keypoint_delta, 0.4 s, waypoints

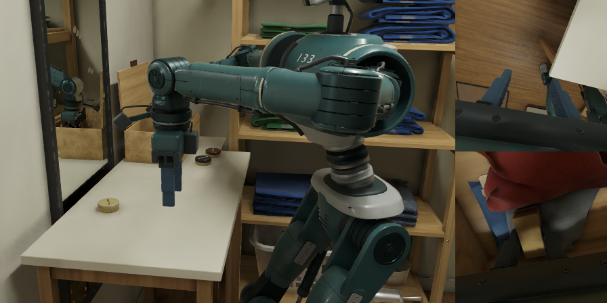R -196 506 1663, 1 100 0, 15 0 99, 34. L -92 325 787, 0 100 1, 8 -1 100, 60. Base. Camera 542, 1 30 95, 100 -2 0

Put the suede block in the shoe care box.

R500502500502500504500500495 B500500500
